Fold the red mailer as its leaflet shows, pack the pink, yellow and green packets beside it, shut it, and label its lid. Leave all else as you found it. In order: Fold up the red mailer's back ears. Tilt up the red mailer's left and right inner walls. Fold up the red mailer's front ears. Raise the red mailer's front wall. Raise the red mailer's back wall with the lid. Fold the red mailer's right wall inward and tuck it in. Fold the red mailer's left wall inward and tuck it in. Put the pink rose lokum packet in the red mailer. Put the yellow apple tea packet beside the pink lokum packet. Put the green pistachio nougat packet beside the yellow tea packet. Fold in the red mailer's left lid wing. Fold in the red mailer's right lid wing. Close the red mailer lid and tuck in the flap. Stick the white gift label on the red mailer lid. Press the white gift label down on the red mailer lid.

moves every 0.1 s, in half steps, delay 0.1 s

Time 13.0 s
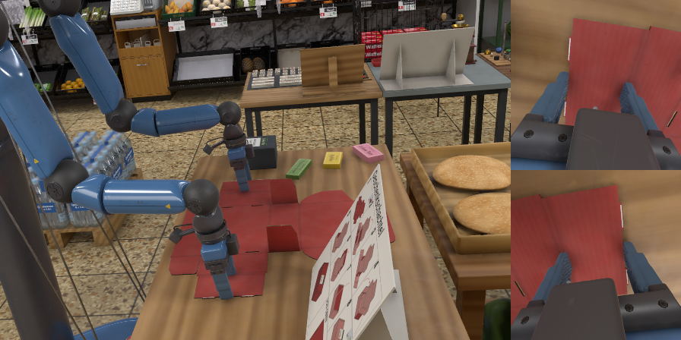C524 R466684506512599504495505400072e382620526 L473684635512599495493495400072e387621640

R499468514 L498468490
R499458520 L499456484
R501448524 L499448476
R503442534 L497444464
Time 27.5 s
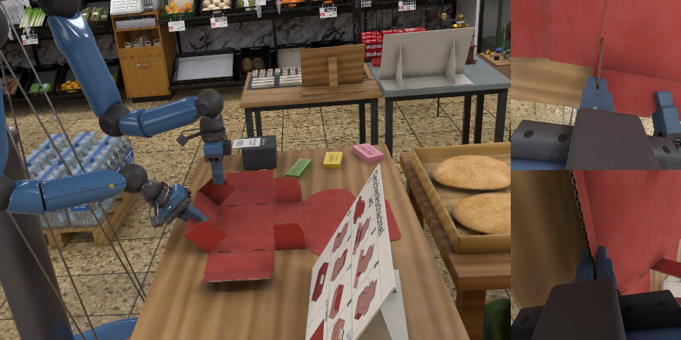C524 R448680571567572518574432497007e338623525 L456666604498600499495499400002e384621632

hold
hold
L502494500500502500500
R500502500 L506462500500508498500
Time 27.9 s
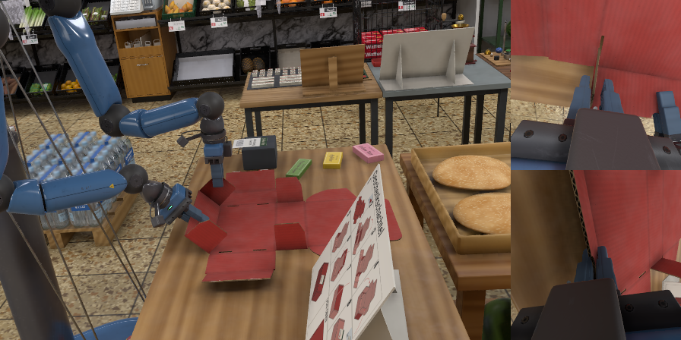C524 R448680571567572518573432496007e338623525 L456667604497600500495499400018e384621632

R500502500500500504500 L516432501500516494540
R500500500501500516500 L534444499502538496540
R500500498503500530500 L554472498506558498540
R502498500502500544500 L566490499506566496540
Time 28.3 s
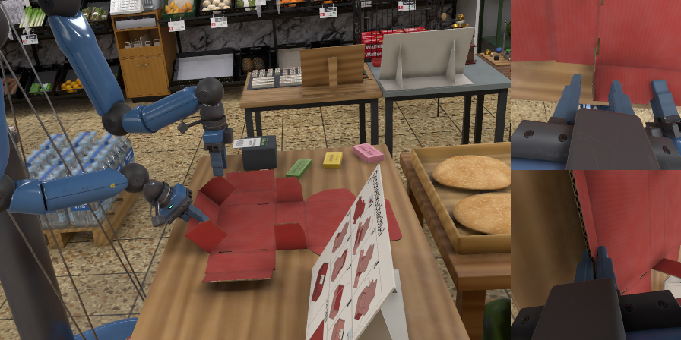C524 R448680571562576518578437496007e341624527 L461656604500600501473501404054e391619630

R502498500504502554500 L570496499504568494533
R500500500504502558500 L572498499504568492500
R498502500504500558500 L570500499504568492500
R496506500504500554500 L568500499504568492500
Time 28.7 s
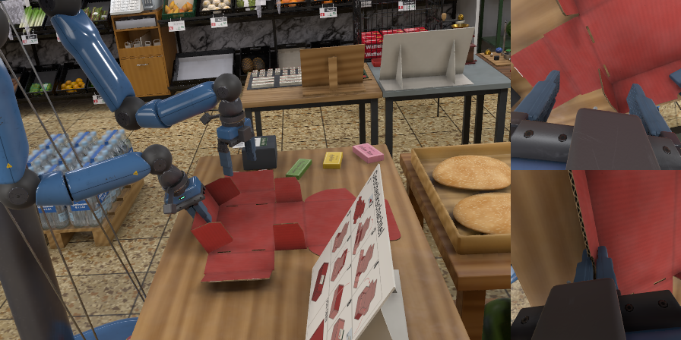C524 R449678571535592520594465495008e353625533 L475655604505600503434505425094e399615628

R496508500502500550500 L568500497504568492500
R496512498502500540500 L568508497504568492500
R494516498501502530500 L568516497504568492500
R492520498501502520500 L568522497502562492500
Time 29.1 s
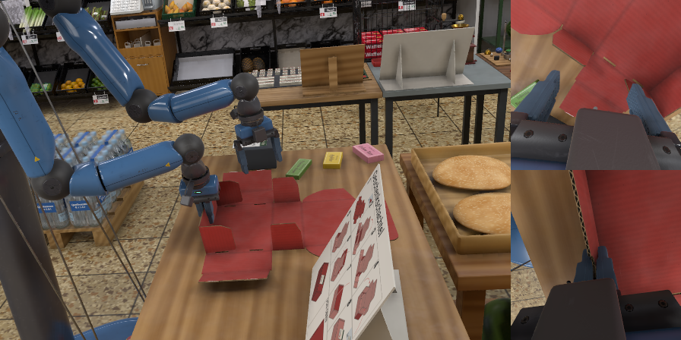C524 R450677571501598521600500495008e373623538 L492657603512599502404512474094e411608626

R490524500 L564526494502550494500
L538518495502530496500
hold
L502502500
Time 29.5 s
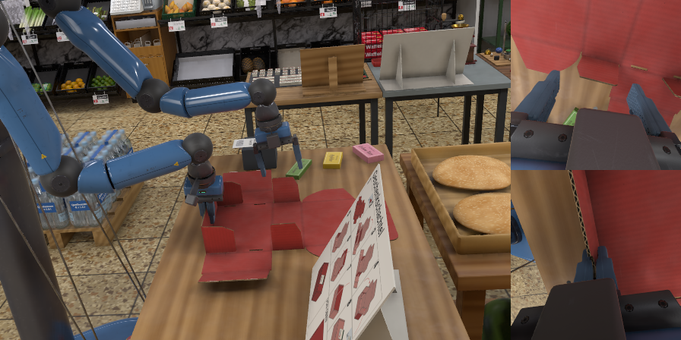C524 R450677571498598522600503495007e374622539 L502661602515599499401515505094e417603625

hold
L502506500
L506530500500498500500
L508558502
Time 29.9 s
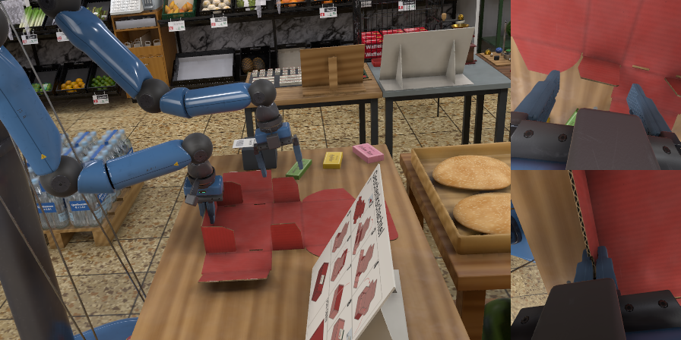C524 R450677571498598522600503495007e374622539 L502661603516599499401516505094e416604625

L506576502500498500500
L502576502
L494550500
L486518499
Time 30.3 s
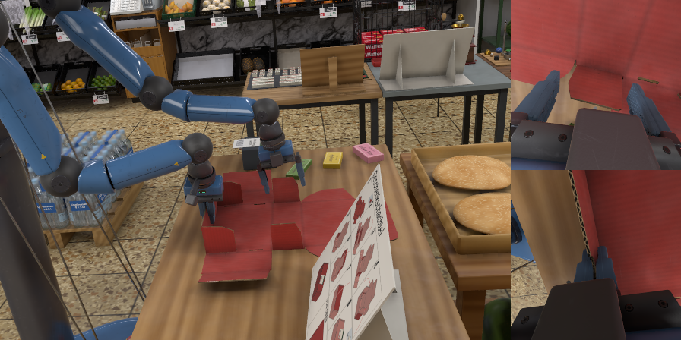C524 R450677571498598522600503495007e374622539 L503677603516599499401516504094e419602625

L480492501500500498500
L478474501
L466462501
L454454502500500504490
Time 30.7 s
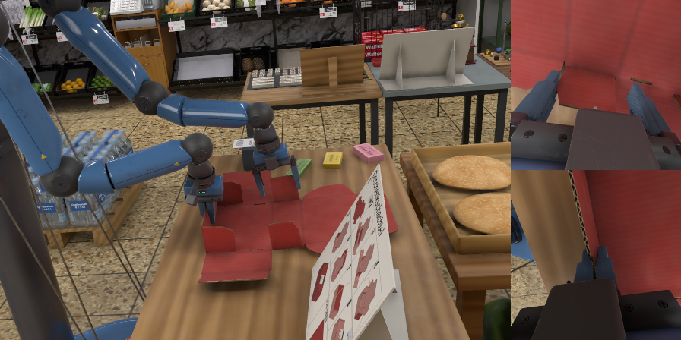C524 R450677571498598522600503495007e374622539 L499675603517599499402517504094e413606626

L440458504500500512500
L434468503501500518500
L452486502
hold
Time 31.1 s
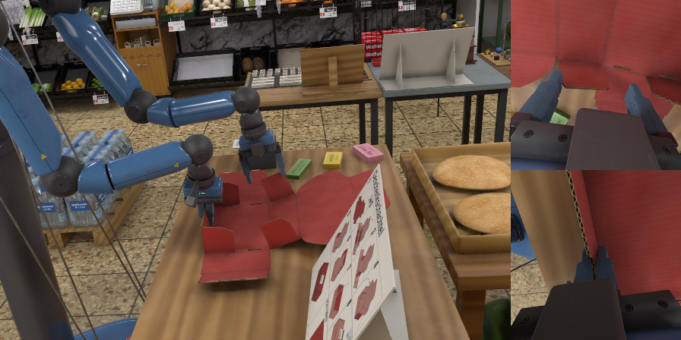C524 R449678571496598522600505496007e375622539 L489664604514599499401514503086e405612628

L490512500
hold
hold
hold
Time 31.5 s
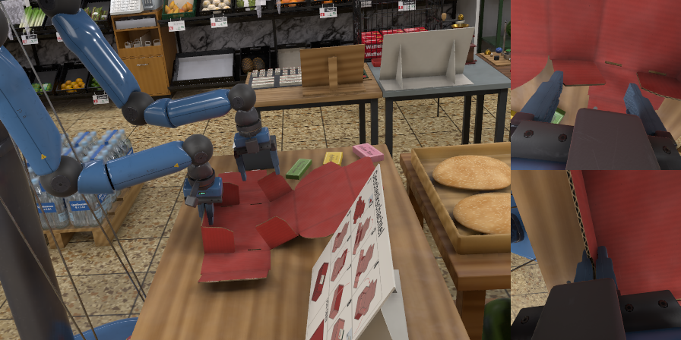C524 R449678571496598522600505496007e375622539 L487663604512599499401512503086e404613628

L484506505500498512479
L474500509499496518471
L466502507501498518500
L462506503501498516463
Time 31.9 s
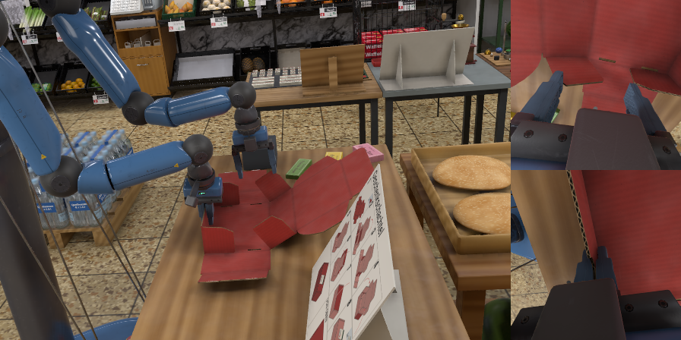C524 R449678571496598522600505496007e374622539 L483662605506600499400506502083e403613628

R496518498 L458514500501500516500
L458522500501500516476
L460524500499500516500
L462526501499500516500
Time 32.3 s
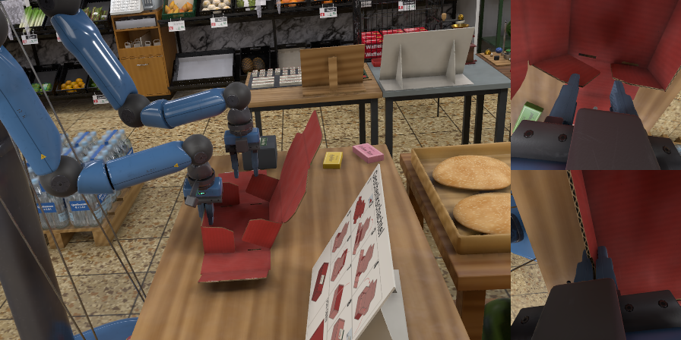C524 R449678571496598522600505496007e375622539 L474663605498600500400498501044e400615629

L462530503501500516500
L466532501501500514500
L480524501
hold
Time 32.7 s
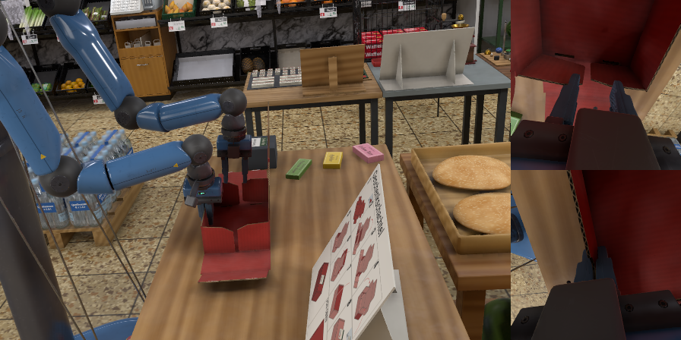C524 R449678571496598522600505496007e374622539 L467667605491600500400491502043e397616629

L502510500
hold
R496518498500504504511
R496512500
R496506500500504504515
R498504498 L502514500
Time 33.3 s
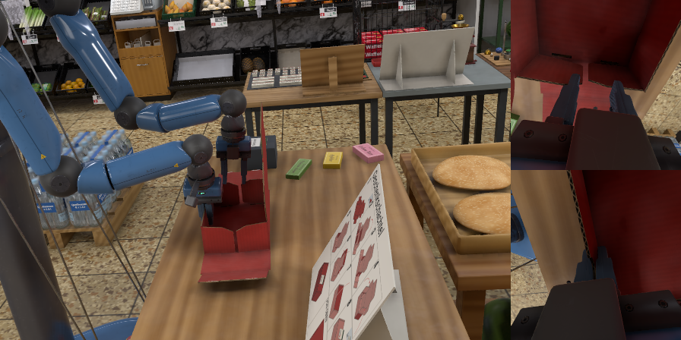C524 R449678571496598522600505496007e375622539 L467667605490600500400490501043e397616629

R498498496 L502516500
R501464486
R503432472
R503418466
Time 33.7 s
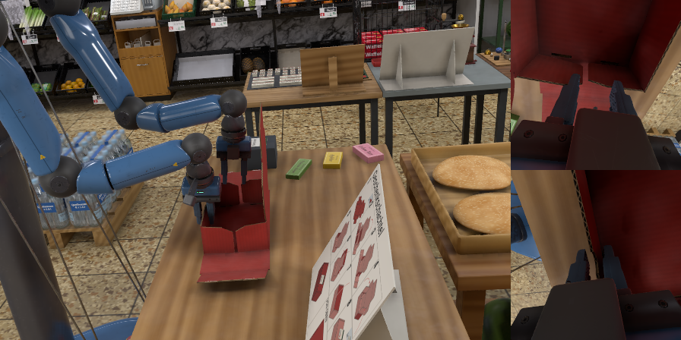C524 R448675570495597522600506495022e374623538 L467667605490600500400490501043e398616629

R505420462498502500500
R526438441498508494500
R549458418498516488478
R558472404496528488500
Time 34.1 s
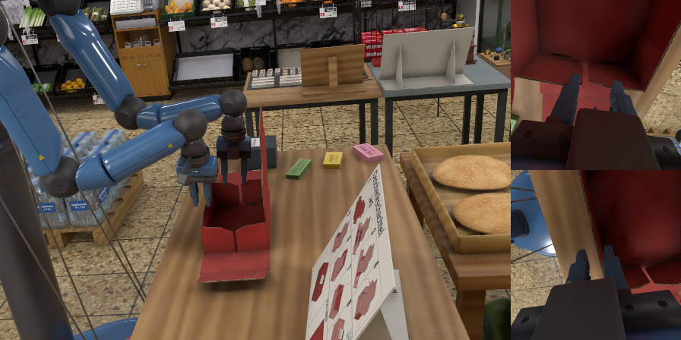C524 R452657557500598522600502490022e377622535 L467667605490600500400490501043e398616629

R556480398494538492500
R548490396494548496500
R542498392492556498500
R536506391490562502500
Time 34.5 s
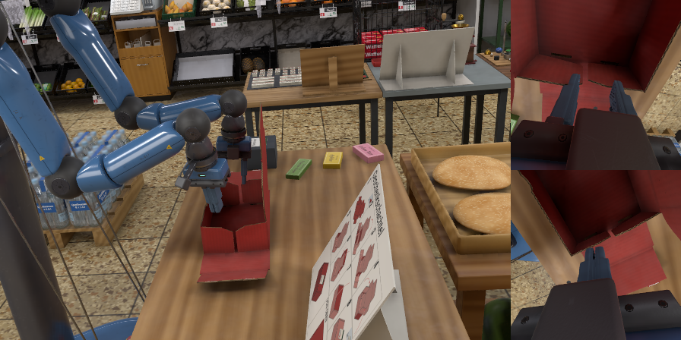C524 R463653535511598516592496460000e382621531 L467667605490599500401490501043e398616629

R532512393490564502500
R524518397492566502500
R518524403492568504500
R514534408492568504500
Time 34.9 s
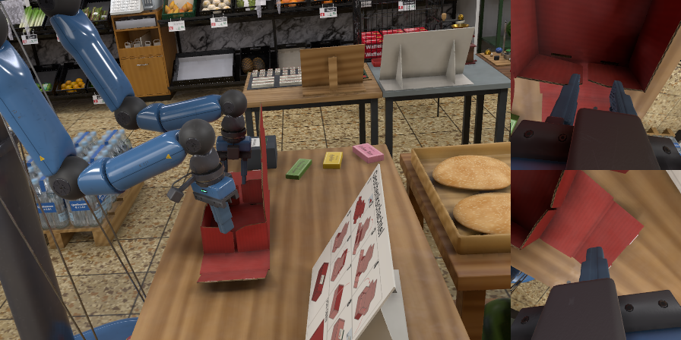C524 R469656512515599504562494422000e386619526 L467667605490599500401490501043e398616629

R509544416492566504500
R503560428490566504500
R498576444490562502500
R495592478492546500500
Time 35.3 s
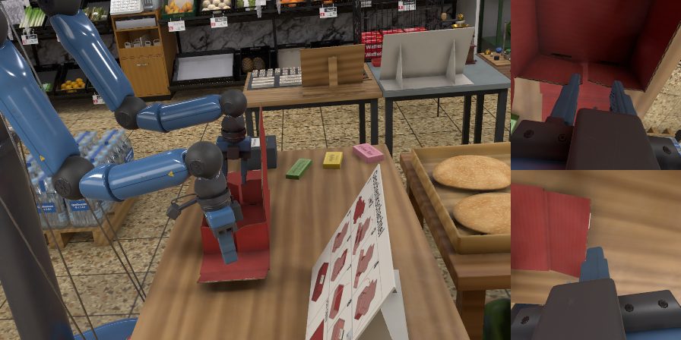C524 R470665496511599493522490403000e388618523 L467667605490599500401490501043e398616629

R492596508494530500500
R493564514498514500500
R500524508500504500500
hold
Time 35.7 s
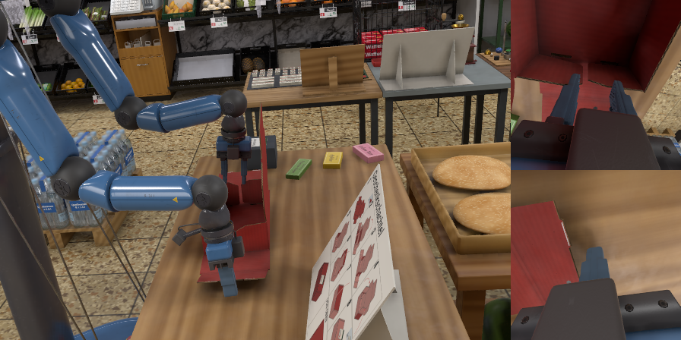C524 R468682494508599487497487401000e387618524 L467667605490599500401490501043e398616629

hold
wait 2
R504502500
R506502502
hold
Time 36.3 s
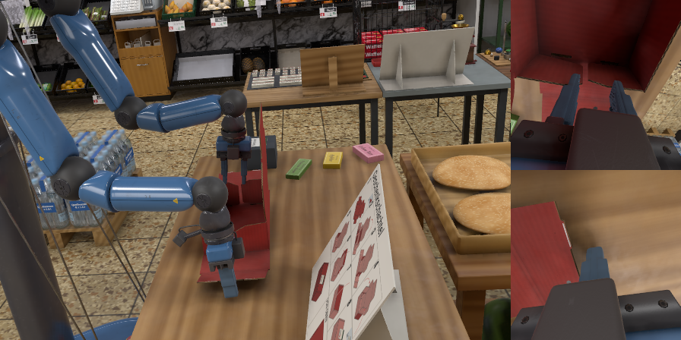C524 R468682494509599487497487401000e387618524 L467667605490599500401490501043e398616629

R504502500
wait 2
R500502512
R497498524
R499478532504500498500
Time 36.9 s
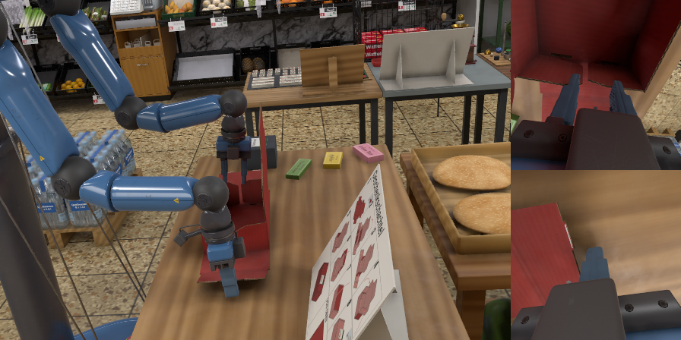C524 R468682496509599487497487401000e386619525 L467667605490599500401490501043e398616629

R503460538510500496500
R506456552518498497500
R505462566520498495540
R507458580514498491540
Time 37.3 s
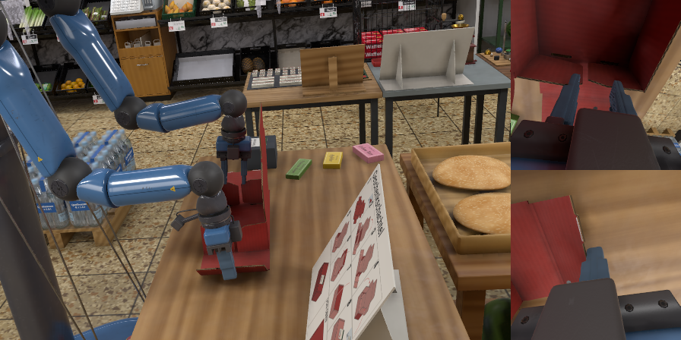C524 R468673505511599495497496400000e384620527 L467667605490600500401490501043e398616629

R507452592506500488540
R506446594500500488540
R507450590500500488540
R505468580500500488540
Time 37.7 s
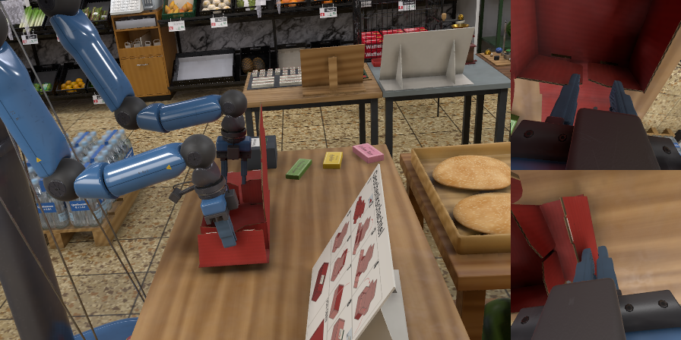C524 R469662524520598499498499400023e379622532 L467667605490599500401490501043e398616629

R505488570500500490530
R506500560502500494500
R508506550502500496500
R508514542500500496500
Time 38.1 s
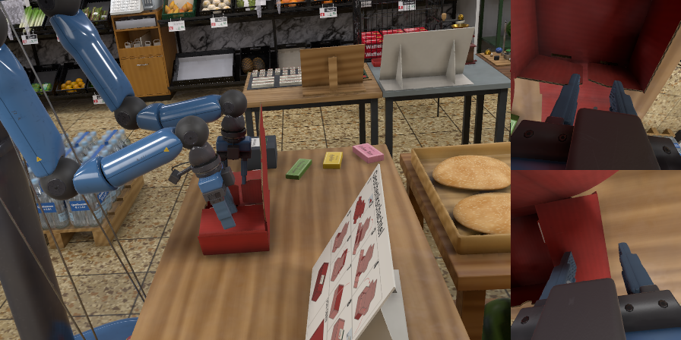C524 R469659538527596499497500400060e376622535 L467667605490600500401490501043e398616629

R509522534500500496496
R509532522500500494500
R512542512500500492492 L502516502500500502500
R512552504500500492500
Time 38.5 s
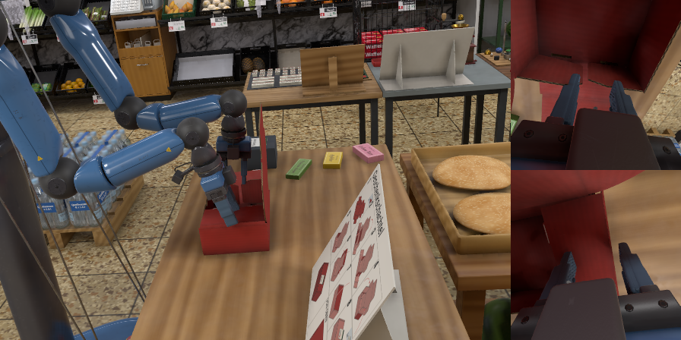C524 R470663545530595499497500400060e375622536 L467667605490600500401490501043e398616629

R512560502500500494494
R514564501
R512566496498500500473
R513546482
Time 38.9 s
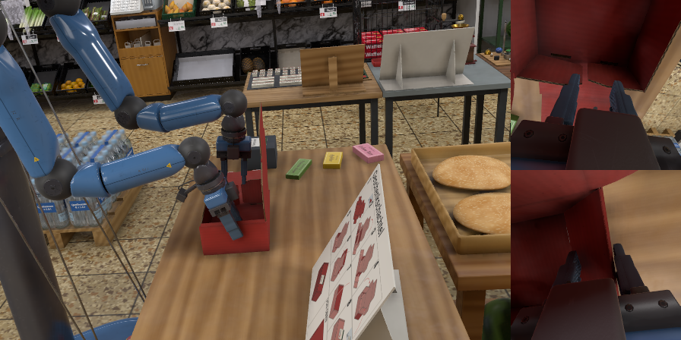C524 R472676545534594499497500400041e373623536 L467667605490599500401490501043e398616629

R509528474500500500466
R507518480
R506514488
hold
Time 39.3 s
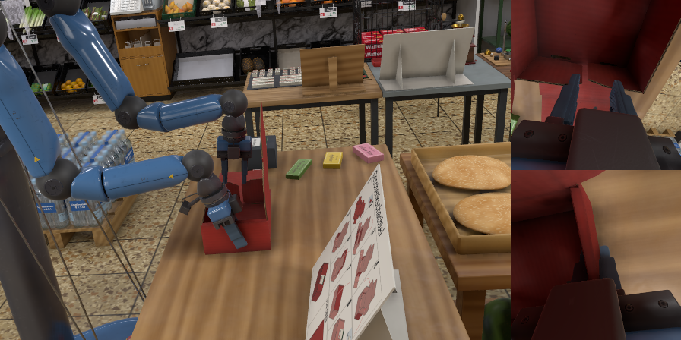C524 R473680542535594500498500400013e374623535 L467667605490599500401490501043e398616629

hold
R506510492
R506506492
hold
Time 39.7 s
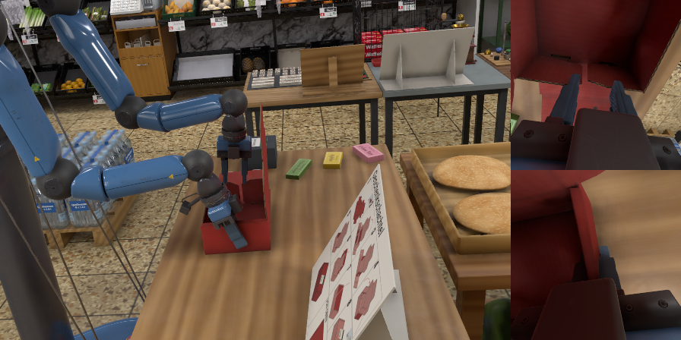C524 R473680542535594499498500400012e374623535 L467667605490599500401490501043e398616629

hold
R504514492500500502507
R504524492
R504536492
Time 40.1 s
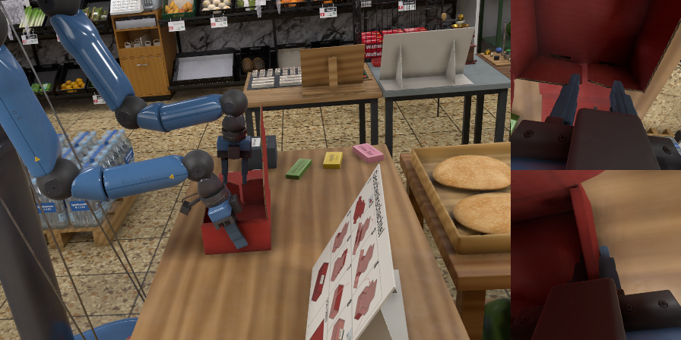C524 R473680542535594499498500400012e374623535 L467667605490600500401490501043e398616629

R502546492
R502542492500502502507
R502544494
R502542494500502500507
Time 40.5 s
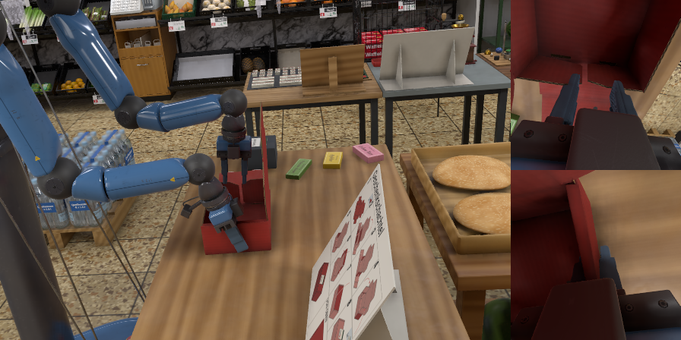C524 R473683542534594499498500400014e375622535 L467667605490600500400490501044e398616629

hold
hold
R504520492500500498490 L501480518
R504506492 L500448542500498500460
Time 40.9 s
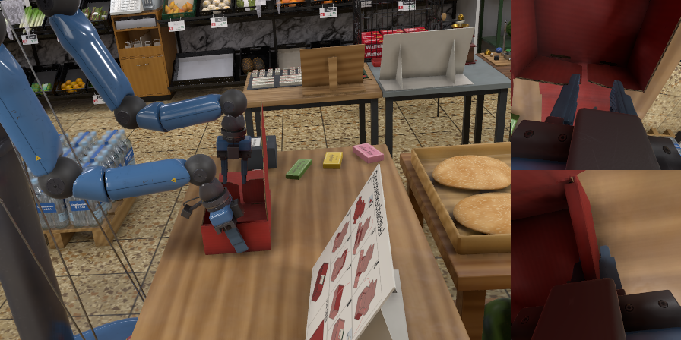C524 R473683542533594500498500400014e376622535 L467667605490600500400490501043e398616629

R504502494 L495450572498488488460
L482472595499474480460
L480486603503454478500
L492490600505438482461
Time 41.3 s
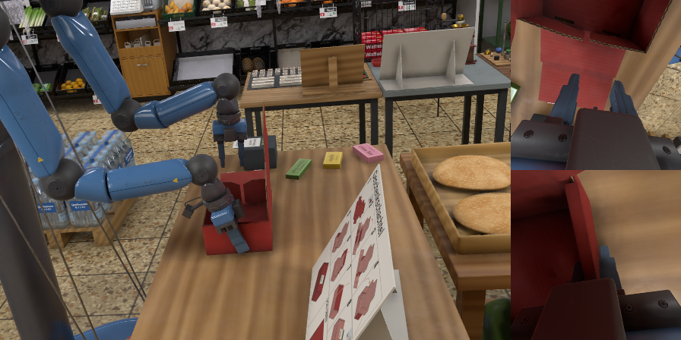C524 R474683541532595500498500400013e375623535 L465658623500600498401500487032e387621637

L505498586505432486500
L513504573502430490500
L518512563502430492500
L520516557502430494500
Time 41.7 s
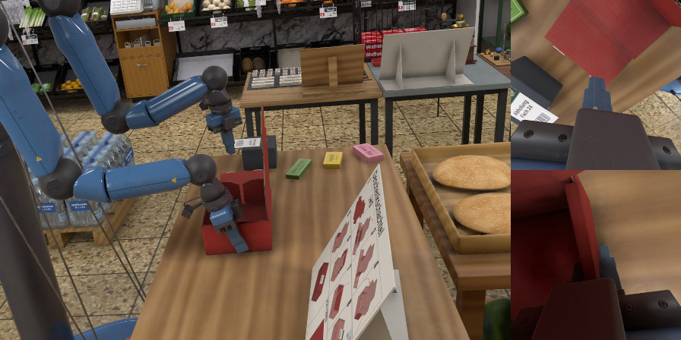C524 R474683541533595500498500400013e375622535 L465657639509600503417509445000e383622640

L520524551502430494500
L520532545500430494500
L521548537500430494500
L521566525500432494500
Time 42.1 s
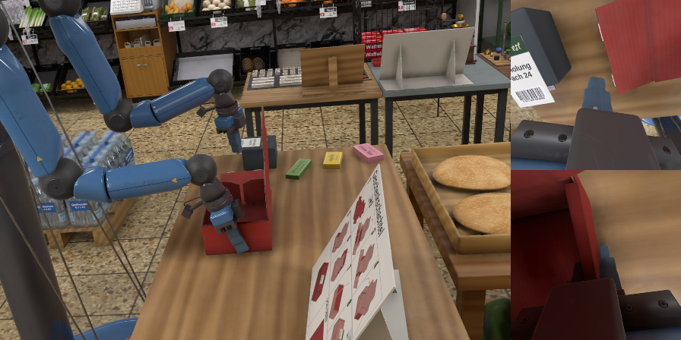C524 R474683541533595500498500400013e375622535 L469663651510599509458512410000e385621642

L512588500500448496500
L501596480502466496500
L497562480502482498500
L498520490
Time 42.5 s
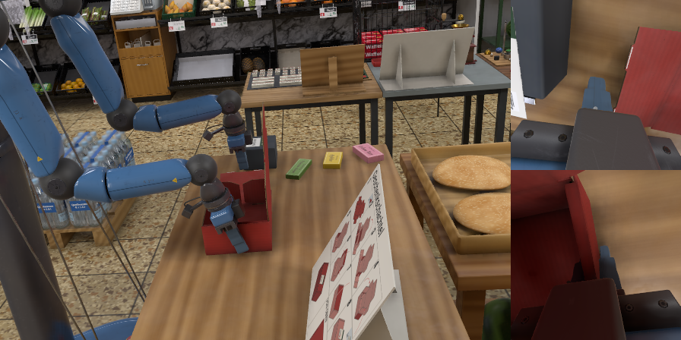C524 R474683541532595500498500400013e375622535 L472680652509599513497514401000e387621642

hold
hold
L503498486
L505492472498500500500
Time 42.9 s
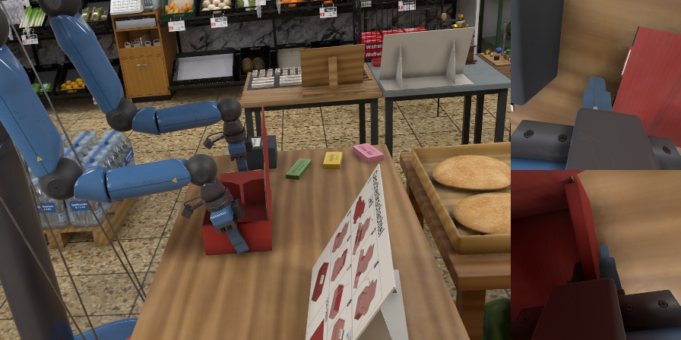C524 R474683541532595500498500400013e375622535 L472683651509599514499514401000e387621641

L503474466494500498500
L499458462488500496500
L498456448482502495500
L497458434480504495540
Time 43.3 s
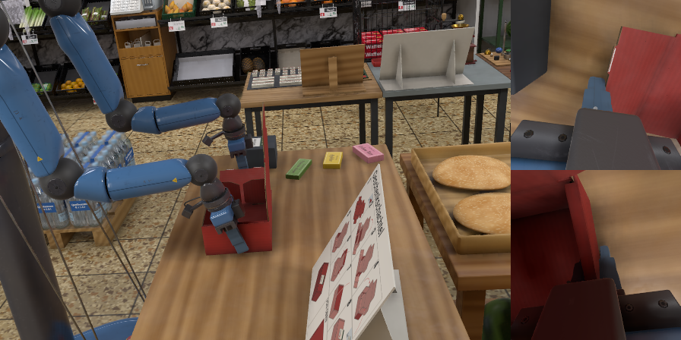C524 R474683541532595499498500400013e375622535 L472676643511599508500508400000e386621640

L497454418486502493540
L496450408492500490540
L498444406497500486540
L497450410498500488540
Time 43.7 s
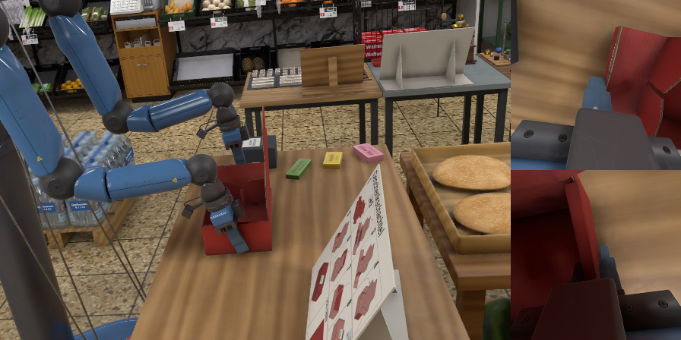C524 R474683541532595499498500400013e375622535 L472666628517599500499500400001e384622638

L497466420498500490540
L499486430498502490530
L500500442498502492500
L500506450500500494500
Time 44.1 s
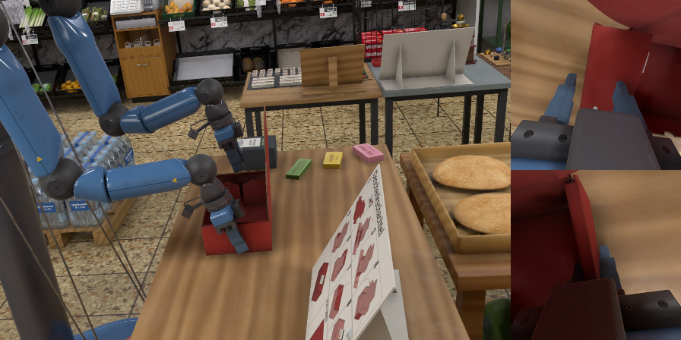C524 R474683541532595500498500400013e375622535 L472659611526597499498500400059e383622634

L502512458500500496500
L505518464498500496496
L507528478498500494500
L508540488500500492492
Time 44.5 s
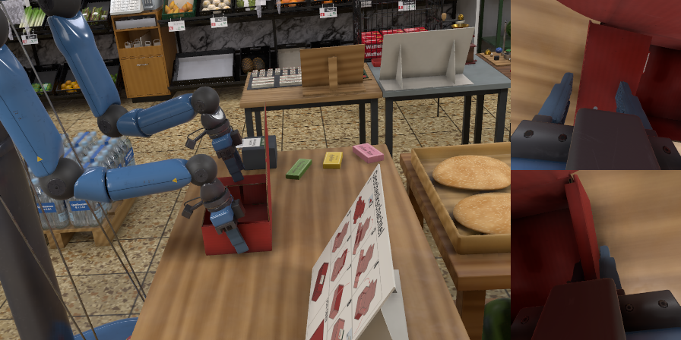C524 R474683541532595500498500400013e375622535 L472662600530595499498499400060e382622632

L508552494500500494500
L508562496500500496493
L512564500
L510566502498500500473
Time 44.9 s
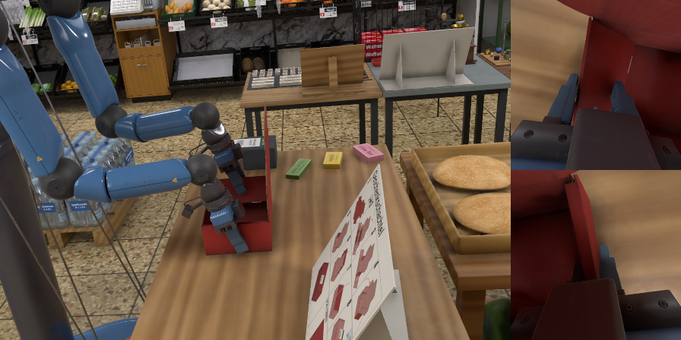C524 R473683541532595499497500400013e375622535 L474671599534594500498500400047e381622632

L511546516
L507530522500500500466
L507522514
L506516506
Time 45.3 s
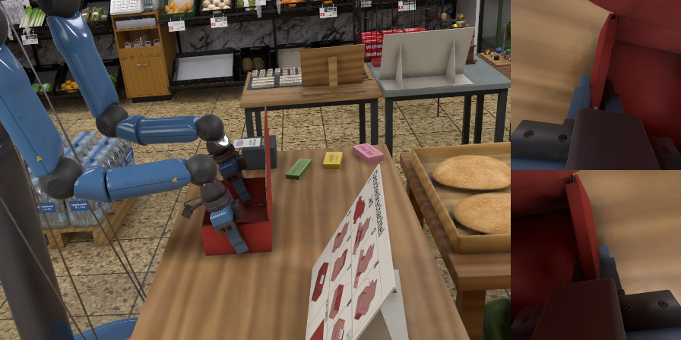C524 R473683541532595499497500400013e376622535 L475679603534594499498499400015e382622633

hold
L506514504
L506510504
L506508504
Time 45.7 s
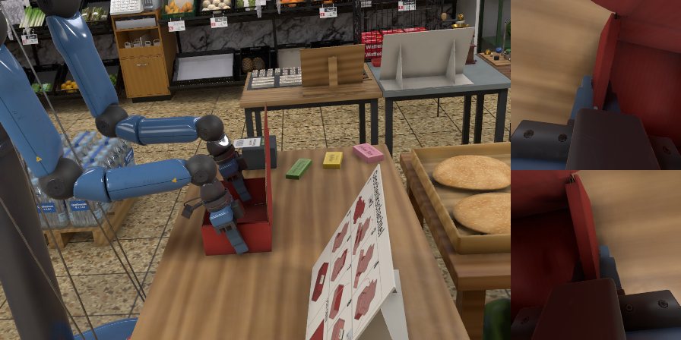C524 R473683541532595499497500400013e375622535 L475679603534594499498500400013e381622633

L506506504
hold
hold
L504516502500498500507
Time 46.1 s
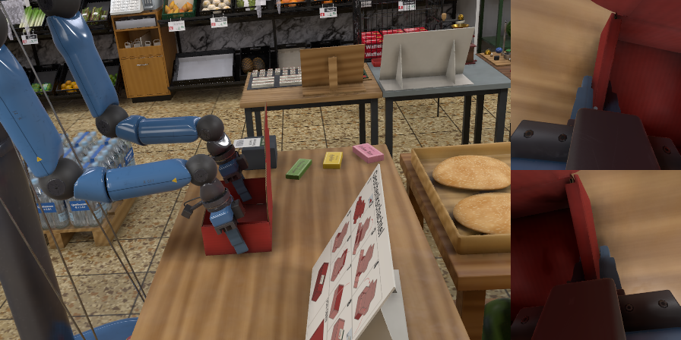C524 R473683541532595499497500400013e375622535 L475679603534594499498500400013e381622633

L504526502
L504536504
L504546504
L504550504500498502507
